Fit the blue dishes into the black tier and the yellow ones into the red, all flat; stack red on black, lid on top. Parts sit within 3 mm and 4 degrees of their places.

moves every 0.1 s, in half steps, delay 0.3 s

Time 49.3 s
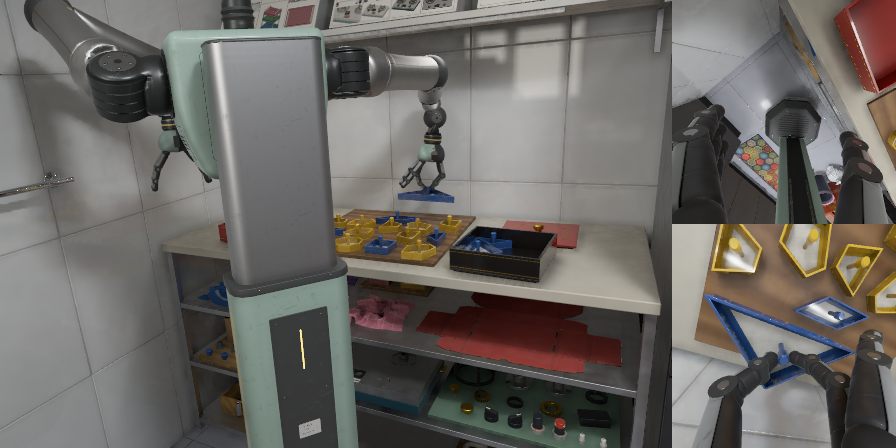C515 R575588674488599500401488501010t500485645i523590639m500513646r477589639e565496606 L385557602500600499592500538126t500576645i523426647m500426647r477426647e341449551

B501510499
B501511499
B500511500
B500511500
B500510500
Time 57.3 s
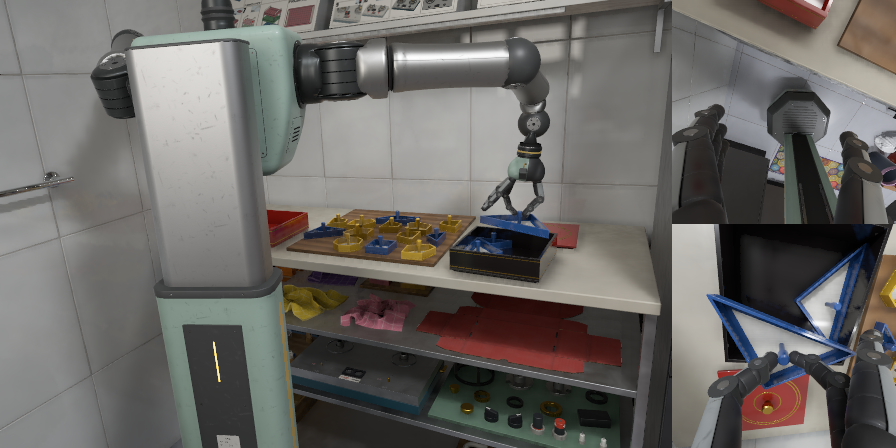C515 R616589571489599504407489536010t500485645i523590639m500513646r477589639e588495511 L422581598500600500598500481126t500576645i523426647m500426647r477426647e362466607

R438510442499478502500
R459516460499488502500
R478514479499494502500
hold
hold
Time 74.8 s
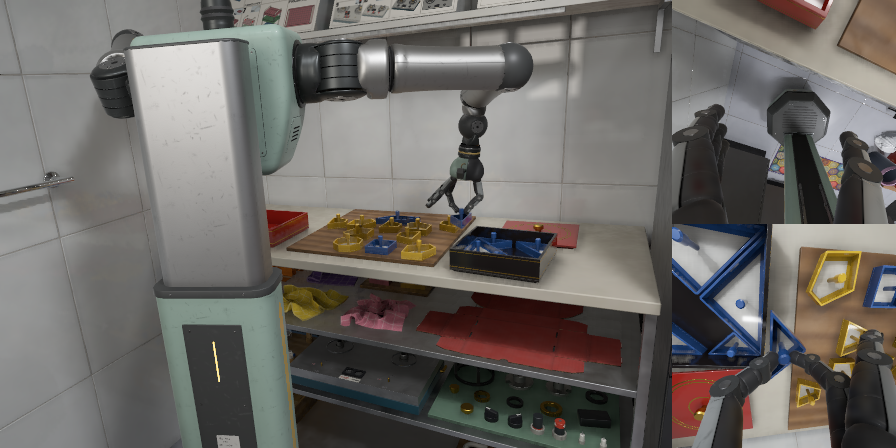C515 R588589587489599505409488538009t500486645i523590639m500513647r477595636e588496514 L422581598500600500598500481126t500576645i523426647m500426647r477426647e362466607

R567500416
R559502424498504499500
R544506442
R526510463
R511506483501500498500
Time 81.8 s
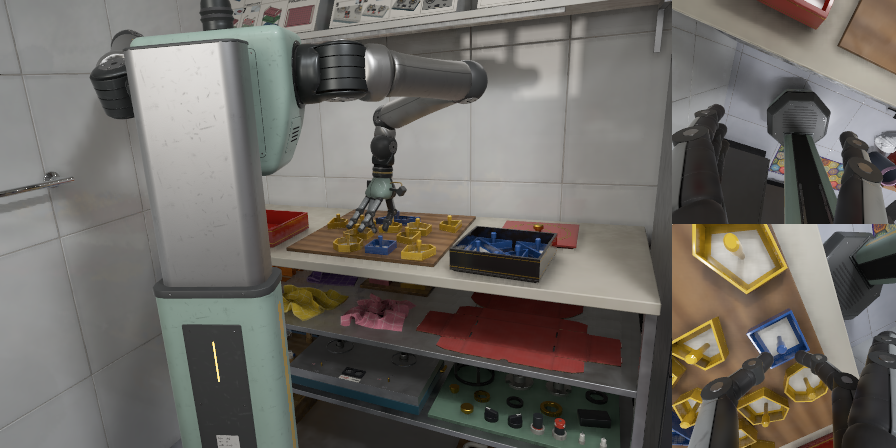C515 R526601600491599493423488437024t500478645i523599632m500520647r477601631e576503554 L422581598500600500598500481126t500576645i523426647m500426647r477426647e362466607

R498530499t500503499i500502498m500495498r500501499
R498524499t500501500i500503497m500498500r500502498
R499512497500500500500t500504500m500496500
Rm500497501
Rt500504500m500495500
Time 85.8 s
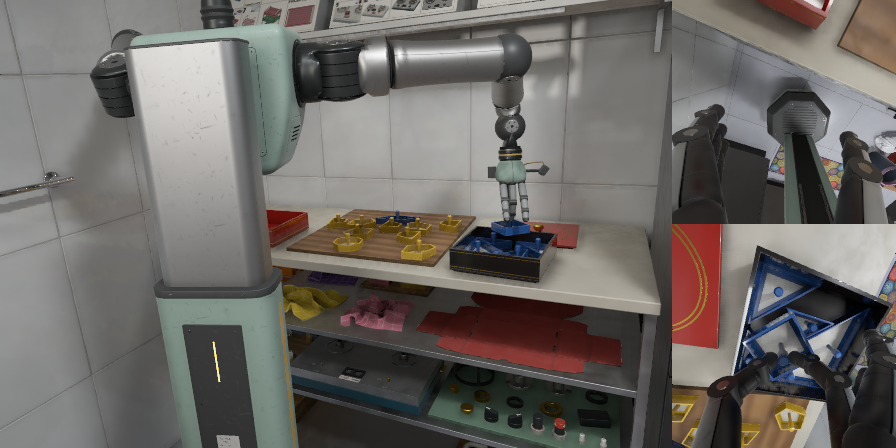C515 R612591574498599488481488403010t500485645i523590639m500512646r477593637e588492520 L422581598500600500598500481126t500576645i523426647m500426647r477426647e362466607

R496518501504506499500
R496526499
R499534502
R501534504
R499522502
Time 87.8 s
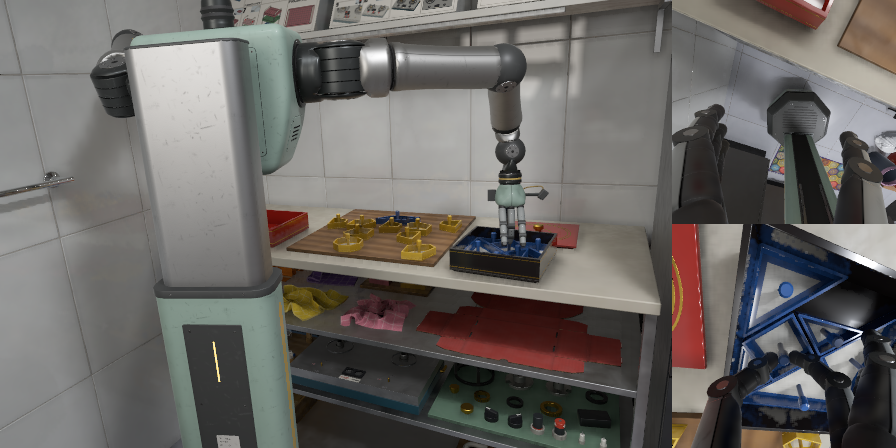C515 R612607575498599490478490403010t500485645i523589639m500512647r477593637e587496525 L422581598500600500598500481126t500576645i523426647m500426647r477426647e362466607

hold
R499498497
R499500497t500503499m500496498r500501499
Rt500501500m500499500r500501500
R496500499t500499500m500501500
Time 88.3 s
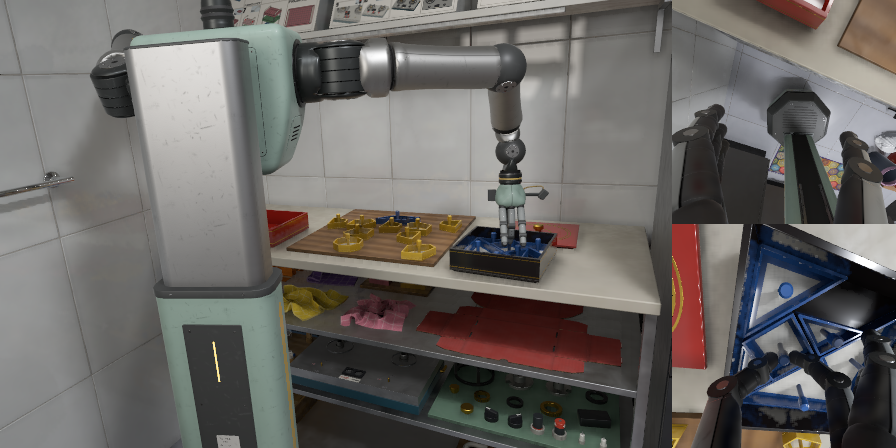C515 R612607575498599490478490403010t500485645i523589639m500513647r477593637e587496525 L422581598500600500598500481126t500576645i523426647m500426647r477426647e362466607

R497496497r500501499
R499490497t500499500m500501500r500500501
R498470499t500499500m500501500r500501500
R498450499t500497500m500503500r500499501
R498442499t500494500i500504497m500507500r500503498
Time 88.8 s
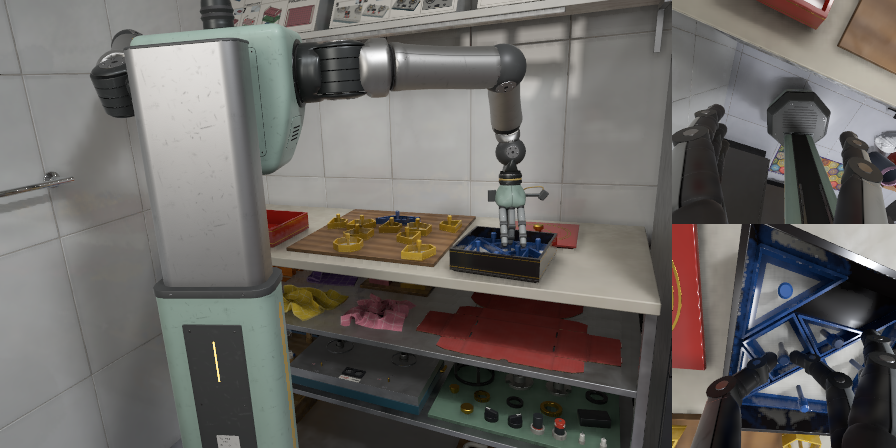C515 R612607575498599490478490403013t500483645i523589639m500514647r477593637e587496525 L422581598500600500598500481126t500576645i523426647m500426647r477426647e362466607

R499448497t500496500i500509494m500506500r500506495
R497468497i500510492
R497488497i500508493m500501499
Ri500505495
Ri500504497r500504497
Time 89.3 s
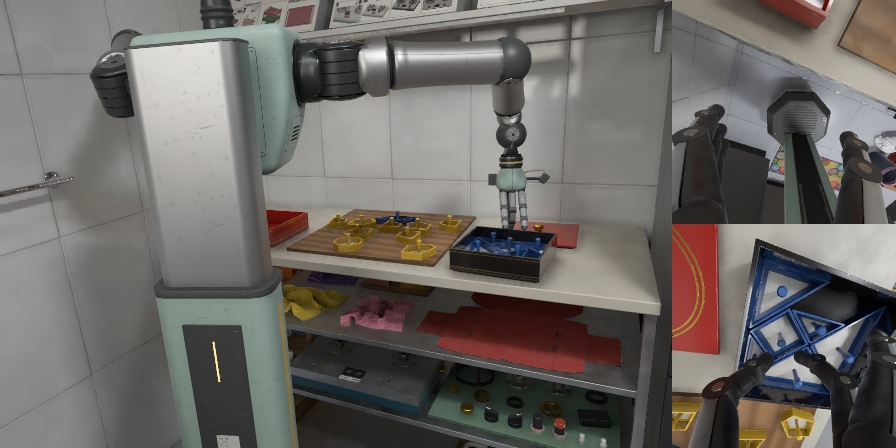C515 R612595574498600490478490403023t500479645i523596634m500520647r477596635e588493520 L422581598500600500598500481126t500576645i523426647m500426647r477426647e362466607

Ri500502499
Ri500501499r500504497 B500501506
Rr500504496 B499502517
Rr500504496 B498504530
B497505541
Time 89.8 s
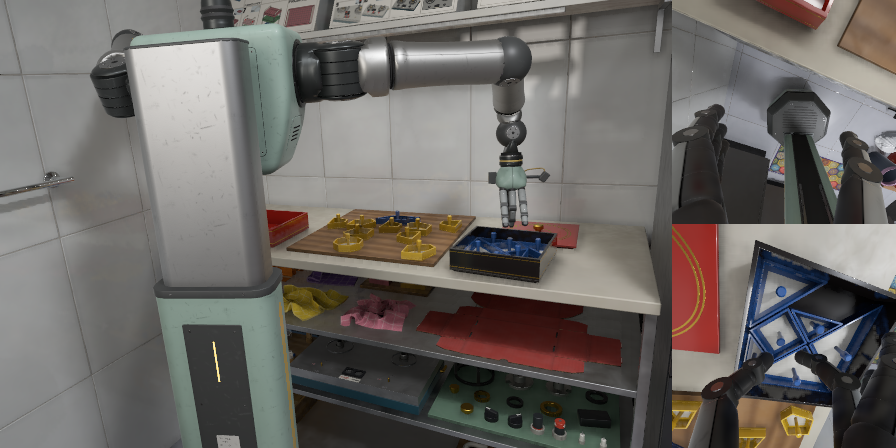C515 R612595575498599490478490403023t500479645i523602629m500520646r477598633e588493520 L422581598500600500598500481126t500576645i523426647m500426647r477426647e362466607

B496507551
B495508559
B495509566
B495509571
B495509575
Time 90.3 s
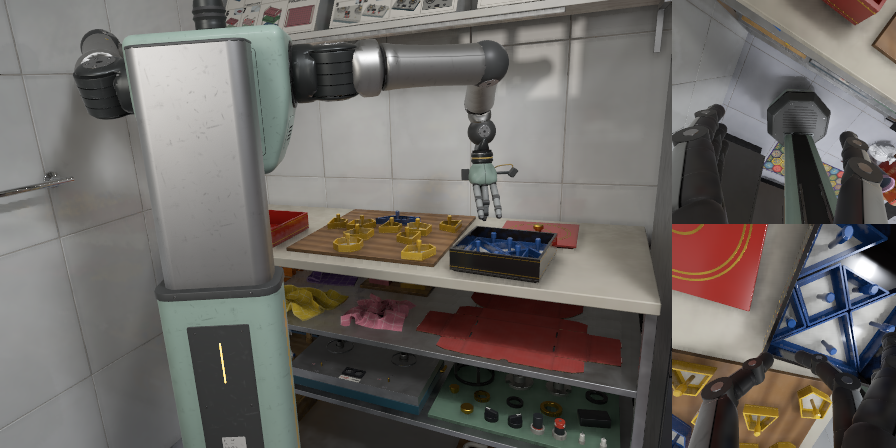C515 R593595602499599490495490401024t500479645i523602629m500520646r477602629e579493544 L402582592500600500600500498126t500576645i523426647m500426647r477426647e341466591

B494510576
B494510575
B495509573
B495508567
B495508562
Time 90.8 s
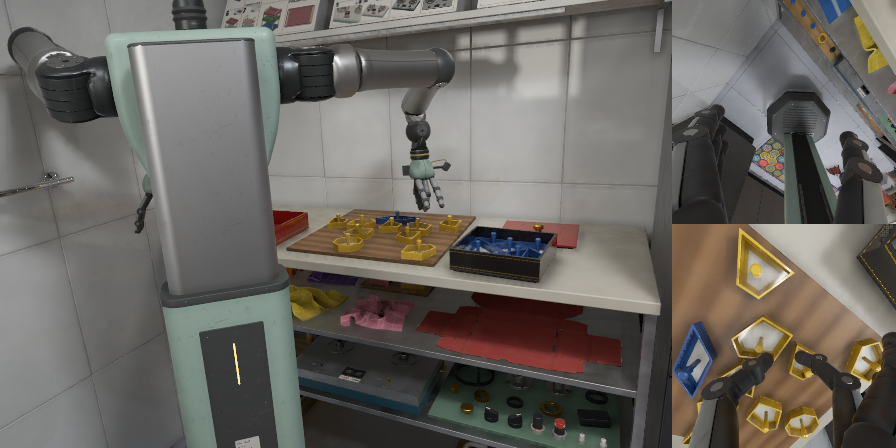C515 R558595635502599490520490403024t500479645i523602629m500520646r477603629e561493572 L375582577500600500597500523126t500576645i523426647m500426647r477426647e319466565

B496507553
B497506542
R501498498 B498504532
B499502520
hold
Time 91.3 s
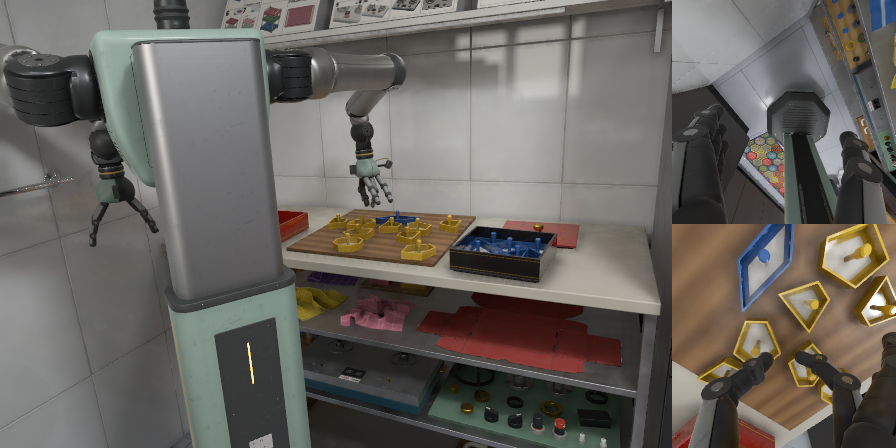C515 R519595656505599491542490410024t500479645i523602629m500520646r477603629e535493597 L355581558500600500589500545126t500576645i523426647m500426647r477426647e303466531

hold
hold
hold
hold
R516496502500498500500
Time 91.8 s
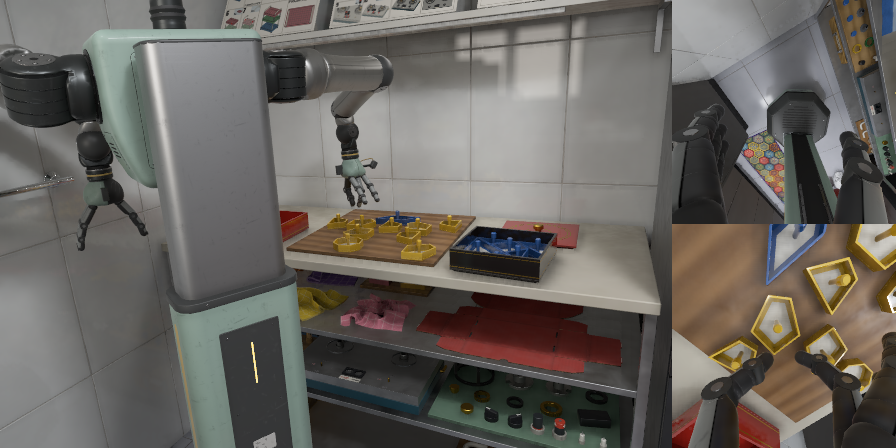C515 R511595660505599491546490412024t500479645i523602629m500520646r477603629e527493603 L352581554500600500587500549126t500576645i523426647m500426647r477426647e300466521

R540498508500494500500
R567498514500488500500
R585498518499486497500
R597498520499484497500
R595500519499484497500
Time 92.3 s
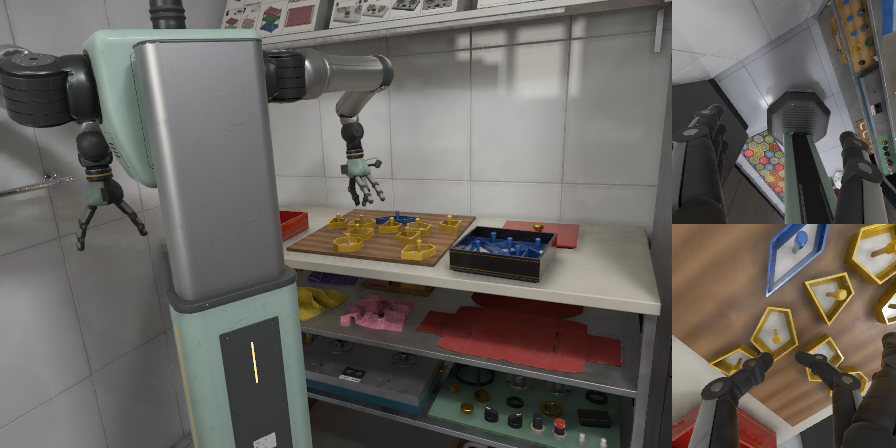C515 R519595662505599491550490414024t500479645i523602629m500520646r477603629e528494603 L351581554500600500587500549126t500576645i523426647m500426647r477426647e300466522

R587506519501486498500
R573512516501488498500
R550518509501492498500
R526522503501494498500
R511514500
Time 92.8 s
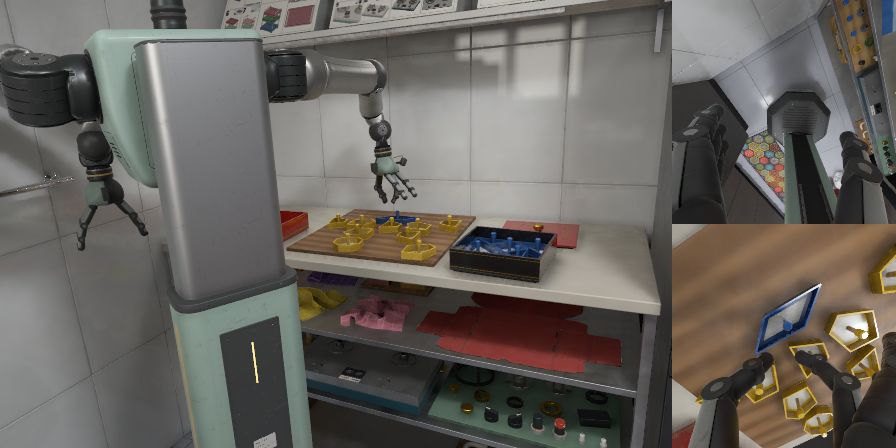C515 R542597668507599491560488421024t500479645i523602629m500520646r477603629e523496607 L351581554500600500587500549126t500576645i523426647m500426647r477426647e300466521

R501502496500500500500
R499496496
hold
hold
R496514494
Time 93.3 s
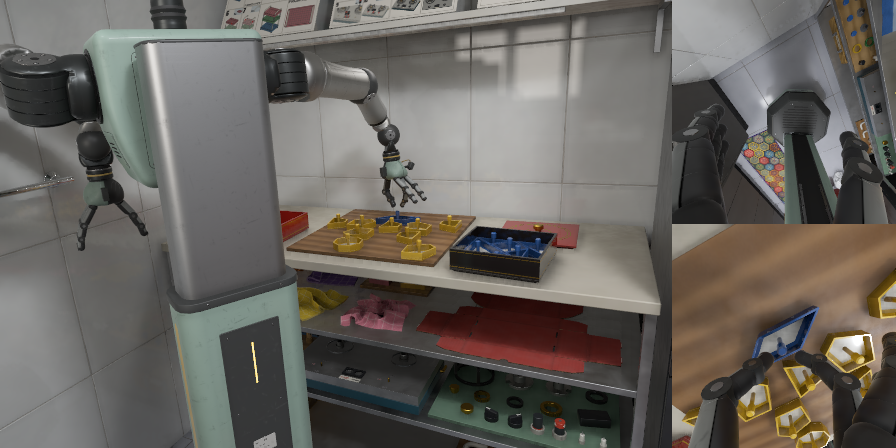C515 R547600669508599490563488423024t500479645i523602629m500520646r477603629e517501611 L351581554500600500587500549126t500576645i523426647m500426647r477426647e300466521

R492528493t500502500m500499500
R494530494m500498499r500499501
R496522494t500504499i500499502m500495499r500496503
R499510496t500502500i500501500m500498500r500501500
R499502496t500505500m500497501r500501499
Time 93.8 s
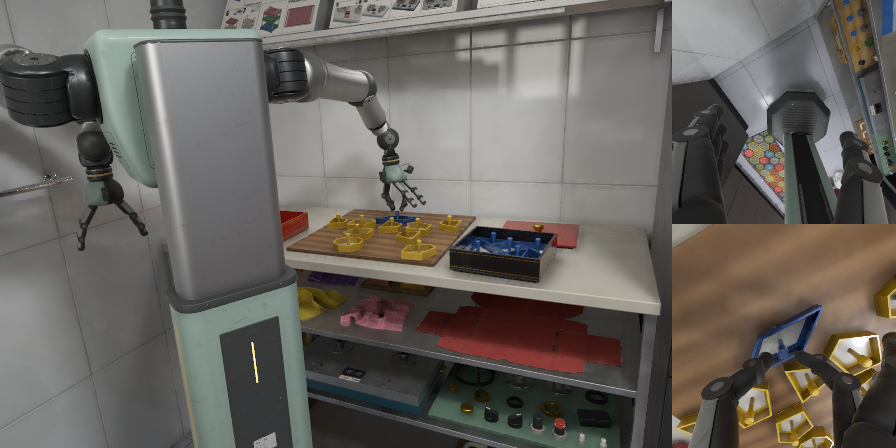C515 R547605669508599490563488423023t500479645i523602629m500520646r477603629e516503611 L351581554500600500587500549126t500576645i523426647m500426647r477426647e300466521

Rm500497501
Rt500504500m500496500
R499496496t500505500m500495500
Rm500499500
Rt500502499i500499501m500496498r500499501
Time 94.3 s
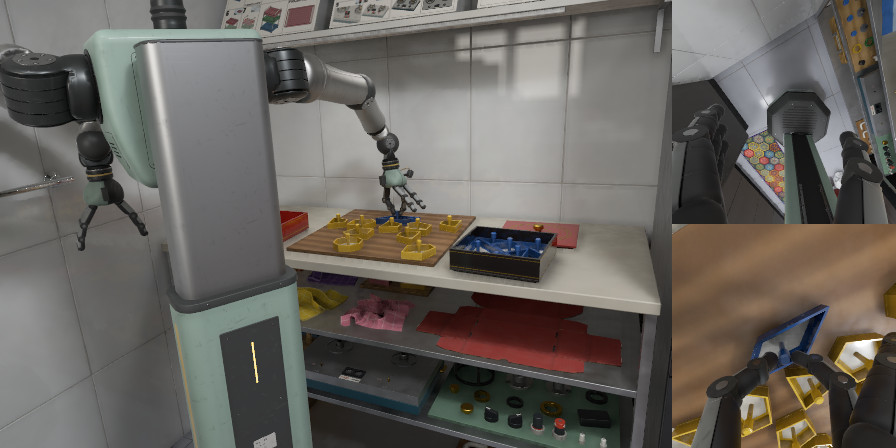C515 R546607669508599490563488423013t500484645i523603629m500515647r477602629e515505611 L351581554500600500587500549126t500576645i523426647m500426647r477426647e300466521

R499492496t500503498i500496503m500494497r500497503
R499472496t500504498i500495505m500492497r500496504
R499448497501502498500i500495504m500493498r500494505
R500426494500506500500i500494505r500494505
R503420486500512500500i500494505r500494505
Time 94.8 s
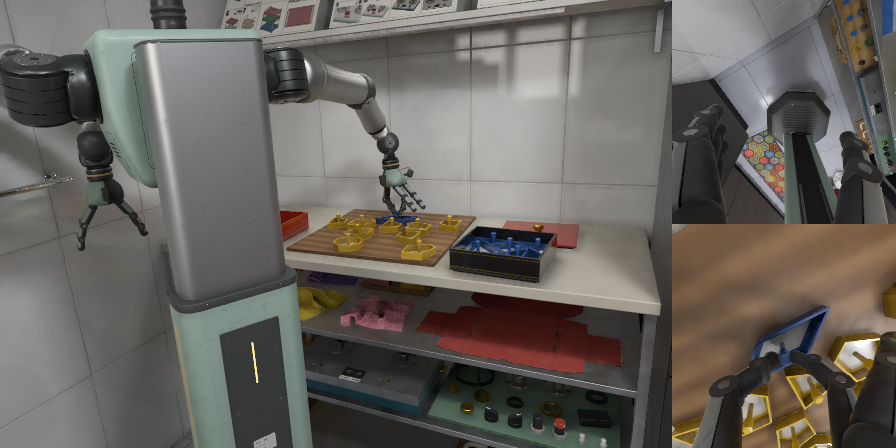C515 R547605669508599490563488423010t500486645i523599632m500514646r477600631e516503611 L351581554500600500587500549126t500576645i523426647m500426647r477426647e300466521

R515438469500534500500m500494498r500495504
R527464450500558500500i500499501r500498501
R532482439500568500500i500501499r500501499
R535488438500568500500r500500499
R533492438500566500500r500497502
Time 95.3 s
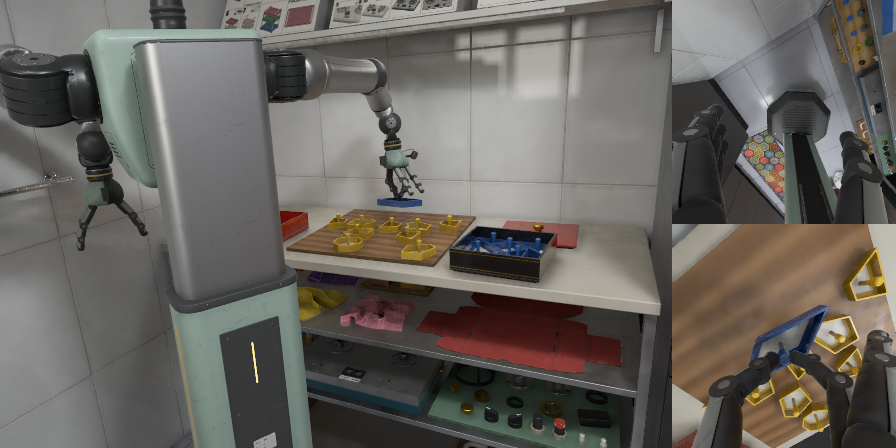C515 R550590663505599489541488410010t500486645i523593637m500513646r477592638e526495604 L351582553500600500587500549126t500576645i523426647m500426647r477426647e300466521

R532494439500566500500
R533496438502568501500
R533496438502568501500
R533496438500568500500
R531498437500568500500
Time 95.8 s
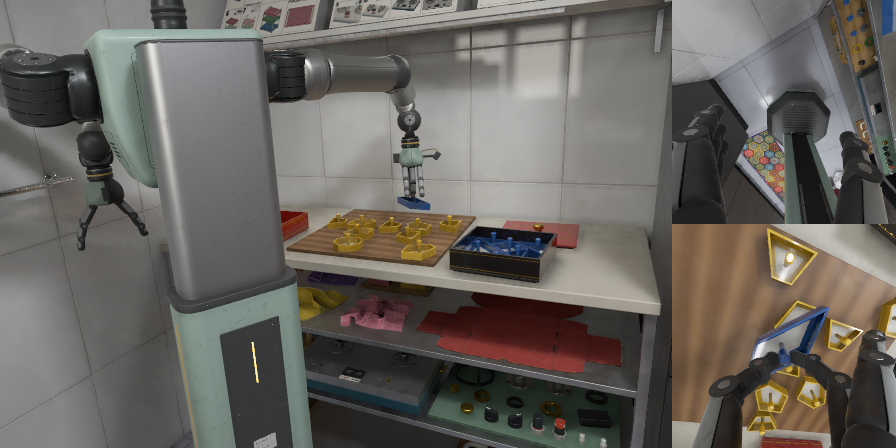C515 R558589649499599488485488402010t500486645i523591638m500513646r477590639e537495593 L351581554500600500587500549126t500576645i523426647m500426647r477426647e300466521

R531498437500566500500e531492443
R533498438500566500500e526478446
R533496438500568500500e524476445
R532496439500568500500e522474446
R535496438502568501500e516470444
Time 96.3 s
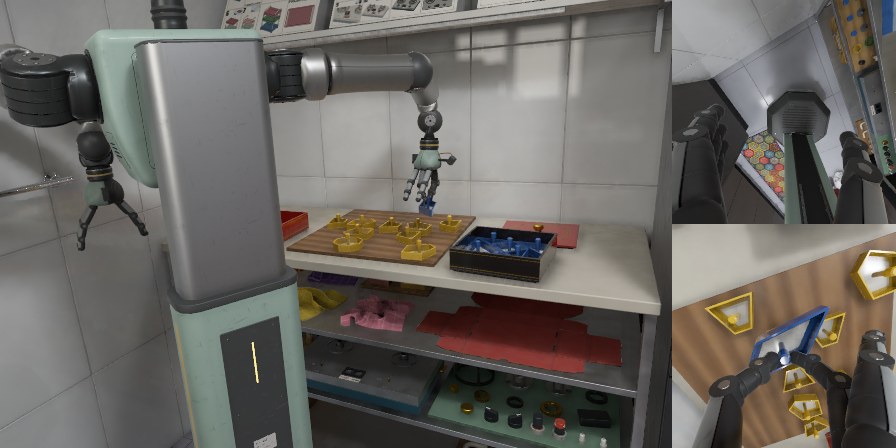C515 R569589630492599492424488436010t500486645i523591638m500513646r477590639e550493572 L352581554500600500587500549126t500576645i523426647m500426647r477426647e300466521

R535496438502566501500
R534496436500566500500
R533496438500568500500
R533496438500568500500e510500438
R533496438502568501500e506500436
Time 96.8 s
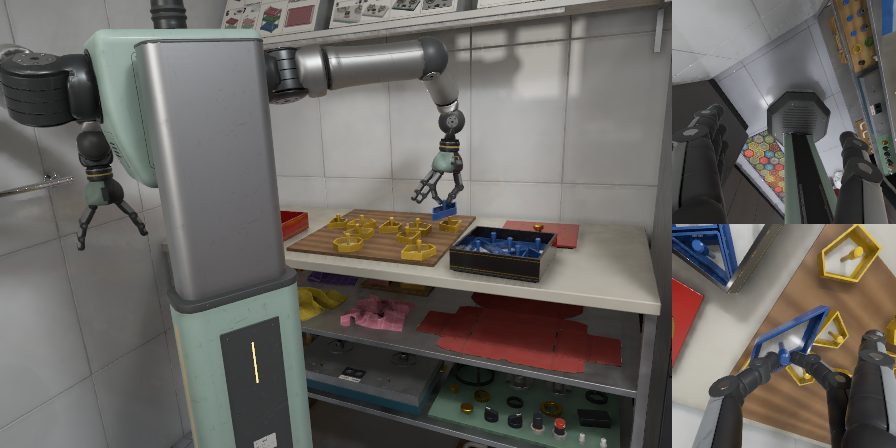C515 R577589616488599498401488488010t500486645i523591638m500513646r477590639e554488559 L351581554500600500587500549126t500576645i523426647m500426647r477426647e300466521

R533496438502568501500
R533496438500568500500
R532496439500566500500
R533496438500566500500
R533496438501568498500e494502445
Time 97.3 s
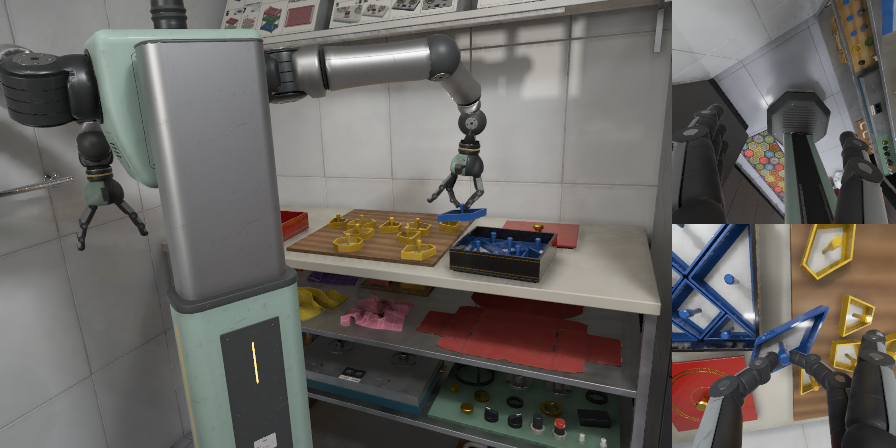C515 R587589600489599506414488550010t500486645i523591638m500513646r477590639e557489541 L351581553500600500587500549126t500576645i523426647m500426647r477426647e300466521

R533496438501568498500e492496450
R533496438500568500500e493508455
R531496439502568501500e491504454
R532496439503568499500e490496456
R532496439500566500500
